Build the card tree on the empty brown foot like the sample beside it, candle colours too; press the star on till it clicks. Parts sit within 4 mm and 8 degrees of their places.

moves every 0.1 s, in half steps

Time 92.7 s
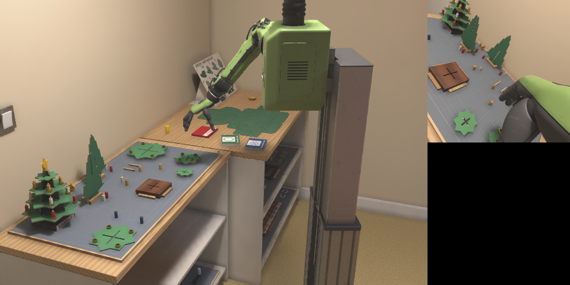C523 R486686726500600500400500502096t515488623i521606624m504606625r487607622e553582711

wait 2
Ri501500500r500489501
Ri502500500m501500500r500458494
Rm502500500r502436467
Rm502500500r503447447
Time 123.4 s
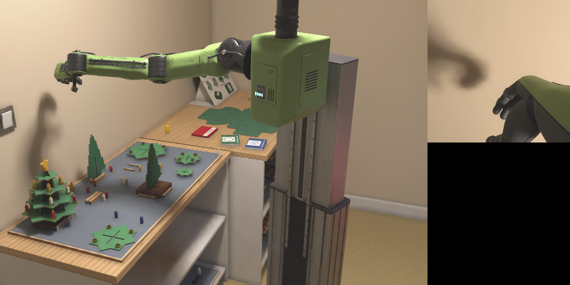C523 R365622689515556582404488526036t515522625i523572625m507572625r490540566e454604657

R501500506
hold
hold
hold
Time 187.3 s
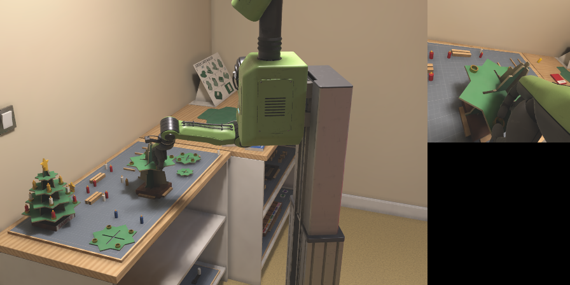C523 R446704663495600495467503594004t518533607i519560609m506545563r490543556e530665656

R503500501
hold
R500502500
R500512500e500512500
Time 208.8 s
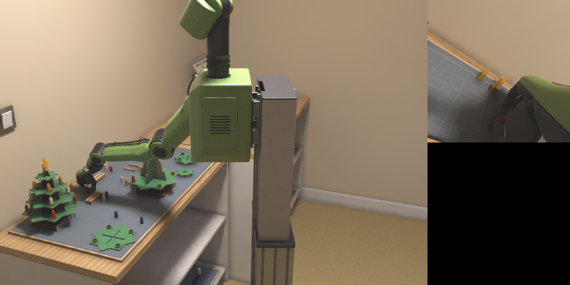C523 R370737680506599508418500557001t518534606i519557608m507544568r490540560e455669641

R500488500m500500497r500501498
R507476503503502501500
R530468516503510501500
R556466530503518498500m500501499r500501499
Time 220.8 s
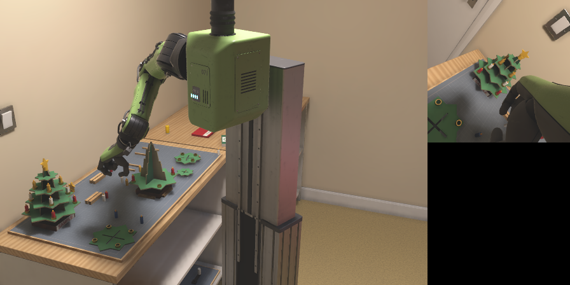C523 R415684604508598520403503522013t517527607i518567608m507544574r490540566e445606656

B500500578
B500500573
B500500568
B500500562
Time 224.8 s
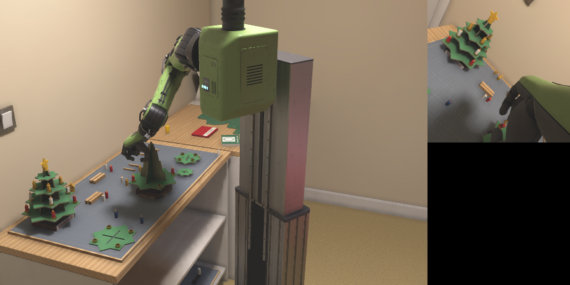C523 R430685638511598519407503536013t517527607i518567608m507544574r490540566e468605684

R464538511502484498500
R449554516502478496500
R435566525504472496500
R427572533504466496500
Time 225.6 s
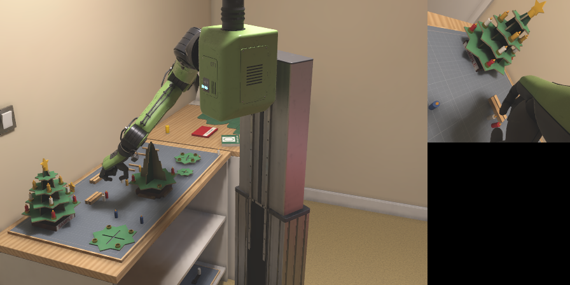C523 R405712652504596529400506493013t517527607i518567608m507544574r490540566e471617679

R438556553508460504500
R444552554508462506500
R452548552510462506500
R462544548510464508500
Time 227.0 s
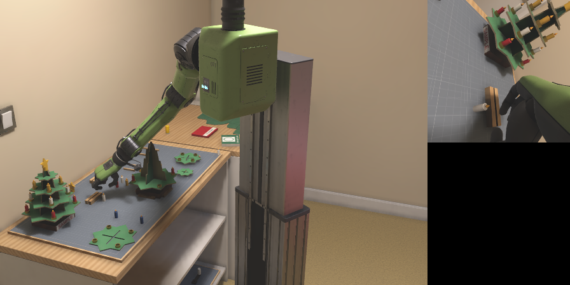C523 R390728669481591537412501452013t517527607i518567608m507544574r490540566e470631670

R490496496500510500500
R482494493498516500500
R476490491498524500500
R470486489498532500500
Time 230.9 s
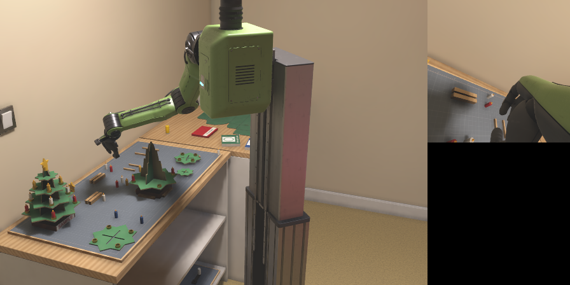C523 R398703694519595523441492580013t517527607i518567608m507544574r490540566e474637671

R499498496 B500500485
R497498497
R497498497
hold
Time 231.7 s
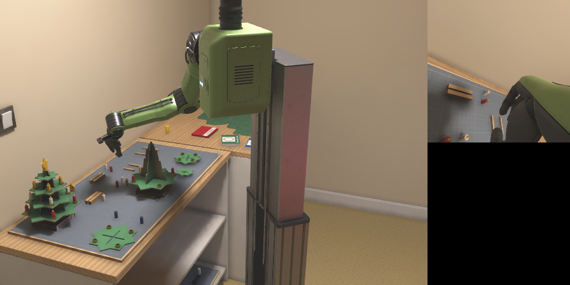C523 R399703695519595523442492581013t517527607i518567608m507544574r490540566e476637672

R500524498e500524500
R500542500e500540498
R500554500e499548496
R500556500e499550496
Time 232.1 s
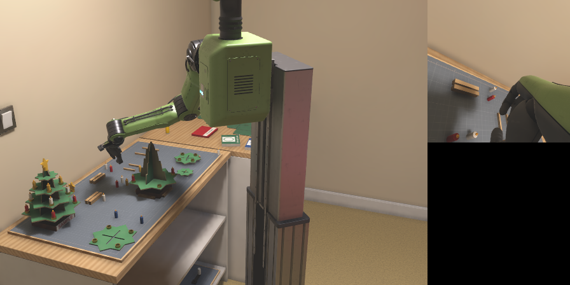C523 R399712695520595522442493581013t517527607i518567608m507544574r490540566e476644672

R500552498e500548498
R500548498e500546500
R500542498e500546502
R500532498e501540504
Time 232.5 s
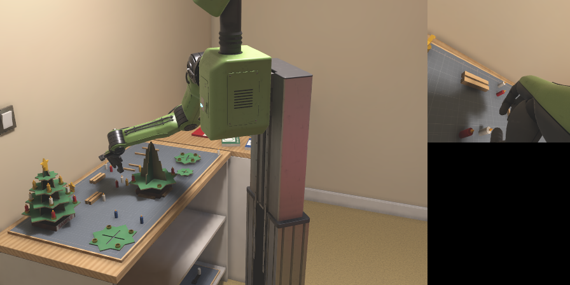C523 R399721695519595523442493581013t517527607i518567608m507544574r490540566e476654672

R500516500e501522504
hold
R500498500
hold
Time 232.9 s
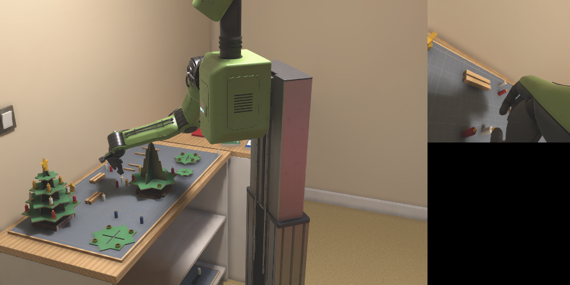C523 R399722695519595523442492581013t517527607i518567608m507544574r490540566e476657672

hold
R500508498
R499514494498500499500
R499524488496500499500
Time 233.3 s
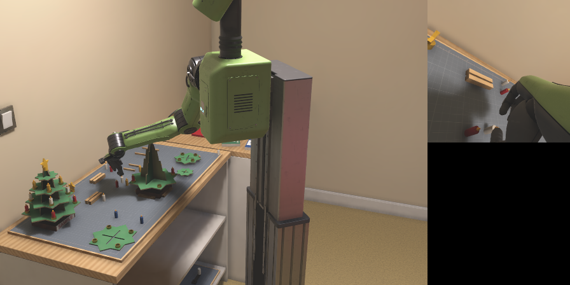C523 R399724695520596522442494581013t517527607i518567608m507544574r490540566e475658672

R498528484494498500500
R499526486496498499500
R498516492498498499500
R499508496
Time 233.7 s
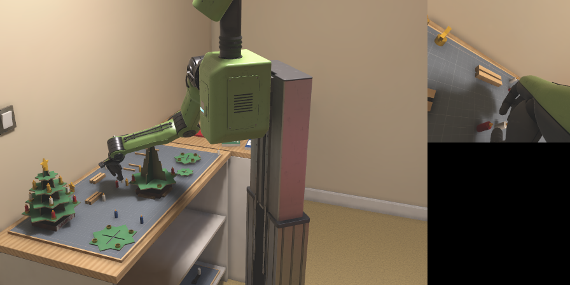C523 R399729692521596519441497580013t517527607i518567608m507544574r490540566e475660669

R500502498500500500500
hold
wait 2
R500508500498500500500
R500518500
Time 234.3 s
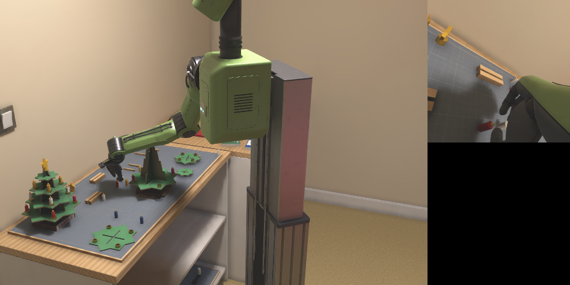C523 R398730692520596518441498581013t517527607i518567608m507544574r490540566e474660668

R500528500496498499500
R500532500496496499500
R500526500
R500518500498498500500
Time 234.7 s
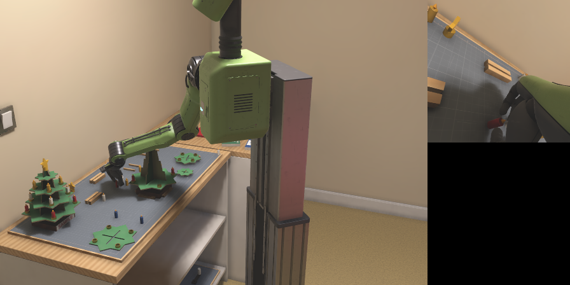C523 R398735692521597516439500580013t517527607i518567608m507544574r490540566e474661666

R500510500
R502504500
hold
Rt500505500i500495500
hold
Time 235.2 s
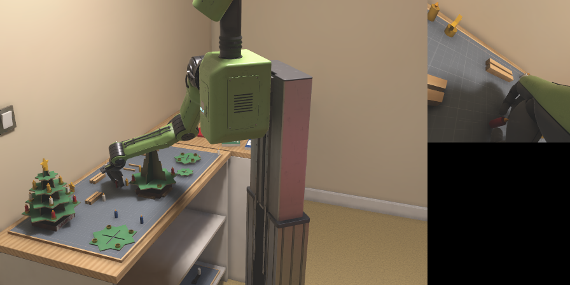C523 R399736692520597515439501579012t517528607i518566608m507544574r490540566e473662666

Ri500495500
Ri501495500
Ri501495500
Rt501502500i501495500
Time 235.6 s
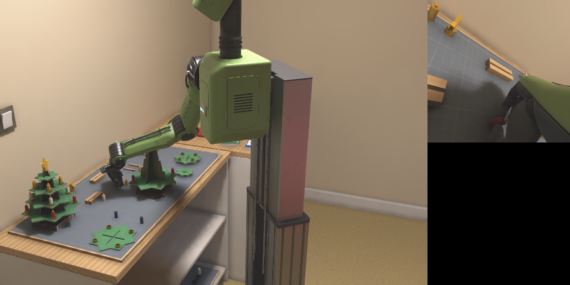C523 R399736692520597515439501579004t517532607i518559608m507544574r490540566e473662666

Rt500503500i500495500
Rt500501499i500499499
Rt500501498i500498498m500500499
Rt501503497i501496497m500500497r500500497
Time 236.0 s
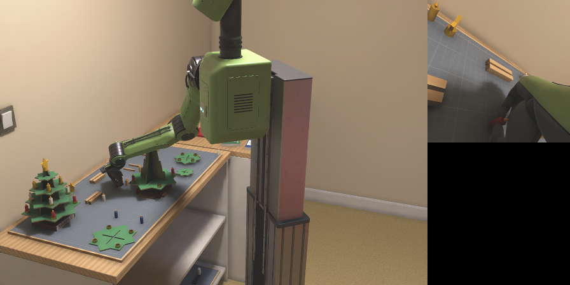C523 R399736692520597515439500579003t517533607i518557608m507544574r490540566e473662666

Ri501496498
Rm500500497r500500497
Ri501496498m500500497r500500497
Rm500500497
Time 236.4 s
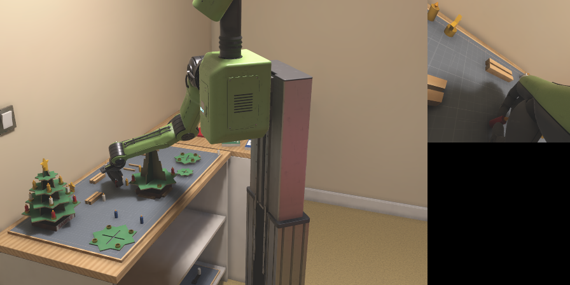C523 R399736692520597515439501579001t518534606i519557608m507544570r490541562e473662666

Rm500500497r500500497
R500498500
R500488498502500500500t499502499m500500497r500501498
R500476494504498499500
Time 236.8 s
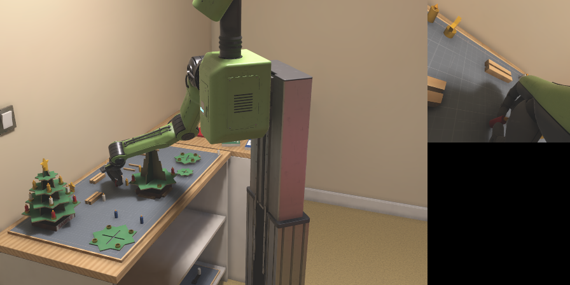C523 R398735692521597516439500579001t518534606i519557608m507544566r490541559e474662666

R505466472504490499500
R511462446502480500500m500501498r500501499
R519460421500470500500
R528460408498466499500
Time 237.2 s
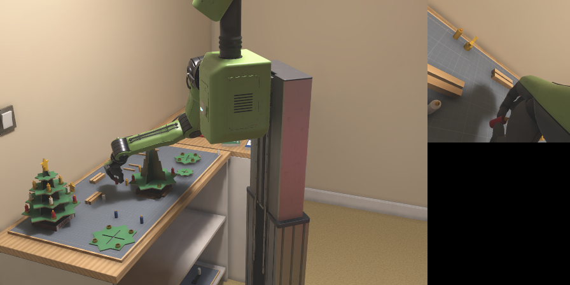C523 R401727680518596520427499568001t517534606i519557608m507545564r490542558e480661669

R537460402496464499500
R541460403495466497500
R547460408495468497500
R548462414495470497500
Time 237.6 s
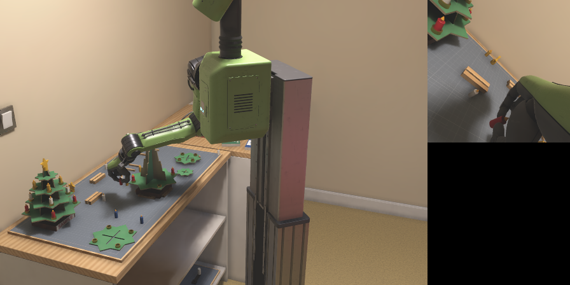C523 R410718662514597521413502549001t517534606i519557608m507545564r490542558e490660672

R544466429496476499500
R536472446496482499500
R526482463498488499500
R516490475498492499500
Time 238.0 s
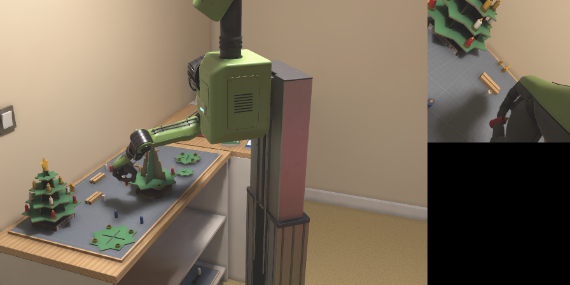C523 R417712652512597520408504538001t517534606i519557608m507545564r490542558e496659674

R507496488
hold
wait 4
R500500498
hold
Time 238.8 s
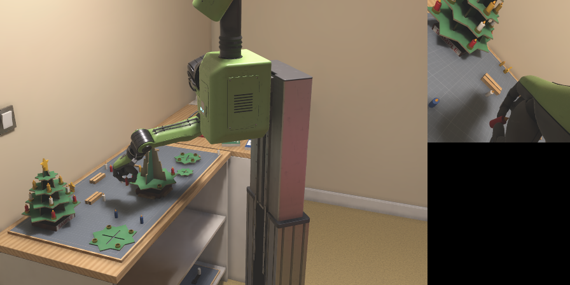C523 R417712651512597520407504537001t517534606i519557608m507545564r490542558e496659673

hold
hold
B497500500
B487500500
B472500500
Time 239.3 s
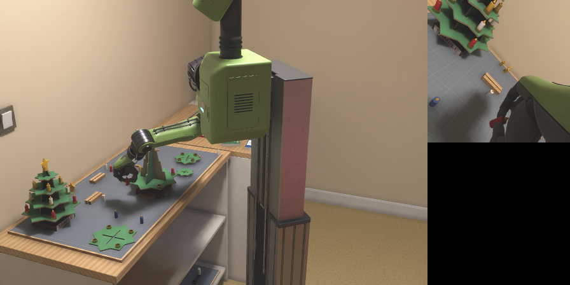C523 R418713651512597520407504537001t517534606i519557608m507545564r490542558e498659674

B457500500
R509496502 B446500500
B439500500
B437500500
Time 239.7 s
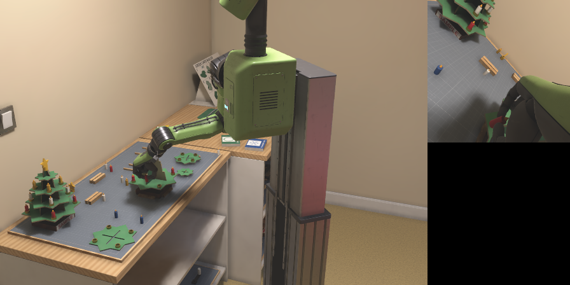C523 R438712657512597520407504537001t517534606i519557608m507545564r490542558e518659680

B439500500
Rt500501500i500495498 B445500500
B454500500
B467500500
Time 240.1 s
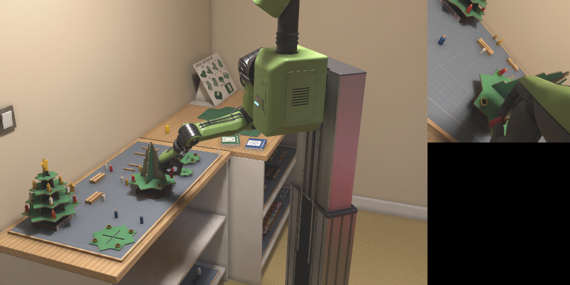C523 R461712664512597520407504537002t517534606i519556608m507545564r490542558e540659687

B483500500
B495500498
B501500494
B501500487
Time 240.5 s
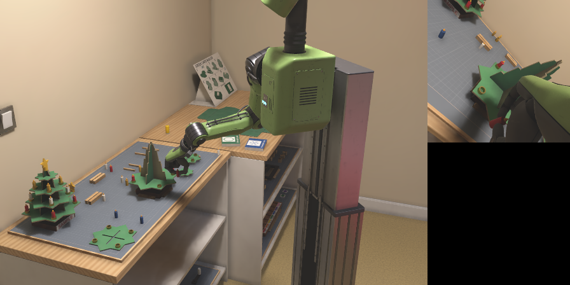C523 R464712666512597520408504538002t517534607i519556608m507545564r490542558e544659688

B500500480
B500500473
R505500503 B500500467
B500500461
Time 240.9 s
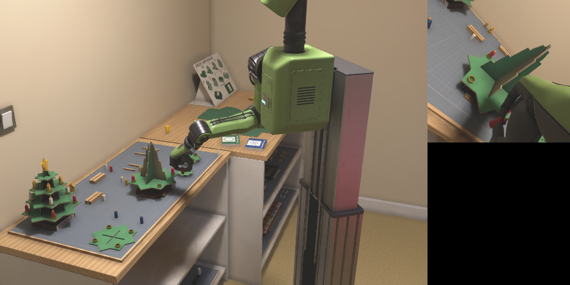C523 R470712674514597519410504544002t517534607i519556608m507545564r490542558e551659690

B500500456
B500500450
B500500445
B500500439
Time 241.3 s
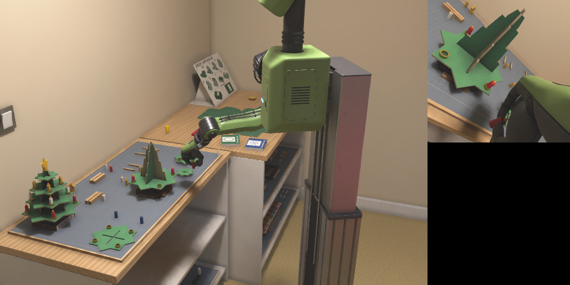C523 R482712687516597517418504556002t517534607i519556608m507545564r490542558e564659692

B500500434
B500500430
B500500426
B500500423
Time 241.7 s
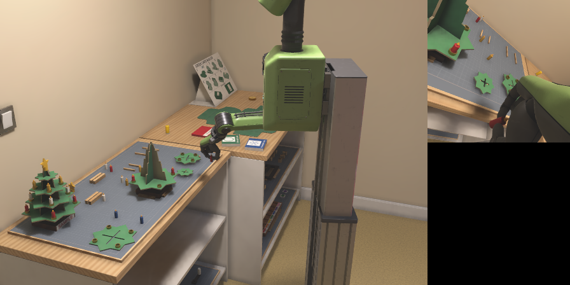C523 R502712703519597513430504572002t517534607i519556608m507545564r490542558e583659692

B500500419
B500500417
R501498501 B500500414
B500500412
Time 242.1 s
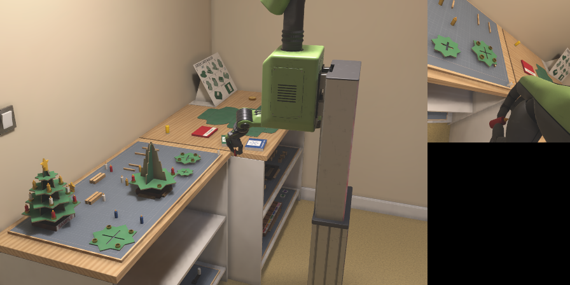C523 R529712717522597508449504586002t517534607i519556608m507545564r490542558e606659686

B500500411
R501500498 B500500410
B500500410
B500500410
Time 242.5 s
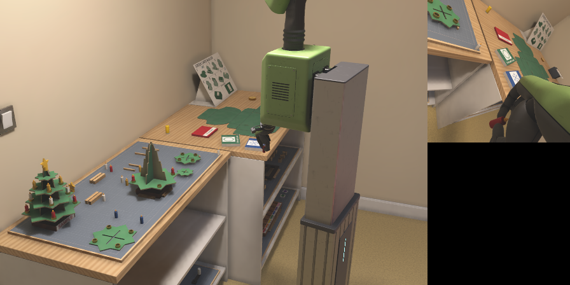C523 R561712724523597503473504596002t517534607i519556608m507545564r490542558e628659675

B500500410
B500500411
B500500413
B500500415
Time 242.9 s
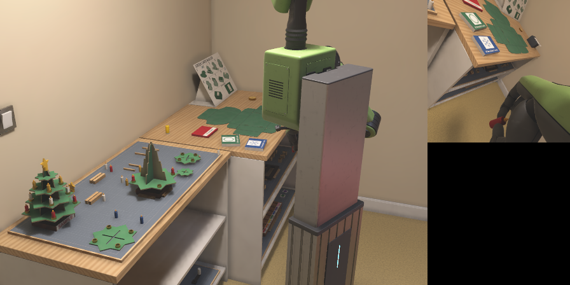C523 R590712723523597497495504600002t517534607i519556608m507545564r490542558e646659658

B500500418
B500500420
B500500425
B500500428
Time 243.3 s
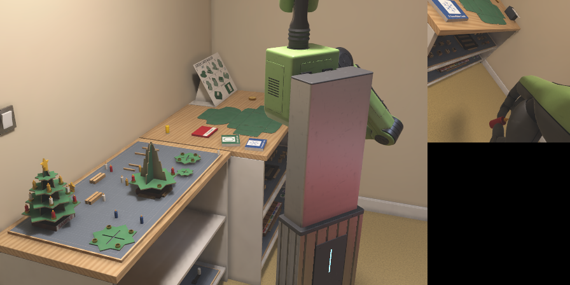C523 R622712714522597492521504598002t517534607i519556608m507545564r490542558e658659639

B500500433
R498498502 B500500437
B500500442
B500500447
